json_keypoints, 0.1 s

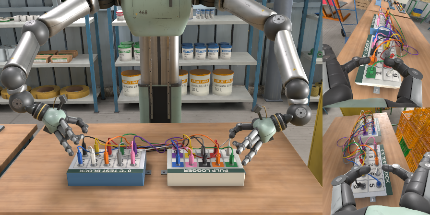R 589 -227 172, 4 86 -51, 100 -3 2, 24, tips 0 -22 129, 23 103 129, 0 20 131, -23 101 131. L 583 264 145, 2 -92 -40, -100 -6 7, 28, tips 0 26 130, 23 -101 131, 0 -20 130, -23 -103 129. Base. Camera 1563 66 671, -92 -3 -38, -3 100 -2
{"right": {"points": [584.4, -330.5, 233.4, 566.8, -226.6, 172.0, 610.7, -227.9, 172.8], "thumb": [0.0, -21.6, 129.0], "index": [23.0, 102.9, 129.0], "middle": [0.0, 20.1, 130.9], "ring": [-23.0, 100.9, 130.7]}, "left": {"points": [580.2, 373.8, 193.0, 558.9, 262.6, 146.5, 607.1, 265.3, 143.1], "thumb": [0.0, 25.8, 129.8], "index": [23.0, -100.9, 130.7], "middle": [0.0, -20.3, 130.1], "ring": [-23.0, -102.8, 128.9]}, "base": [0.0, 0.0, 0.000]}

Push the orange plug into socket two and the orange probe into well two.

{"right": {"points": [585.2, -375.7, 243.2, 566.4, -264.8, 195.9, 610.8, -265.9, 196.6], "thumb": [0.0, -21.5, 129.1], "index": [23.0, 102.8, 129.1], "middle": [0.0, 20.0, 131.0], "ring": [-23.0, 102.7, 129.0]}, "left": {"points": [580.6, 393.7, 216.5, 561.3, 280.7, 174.7, 605.6, 283.1, 171.4], "thumb": [0.0, 21.9, 128.7], "index": [23.0, -102.7, 128.8], "middle": [0.0, -20.2, 130.2], "ring": [-23.0, -102.8, 128.6]}, "base": [0.1, -0.1, 0.000]}
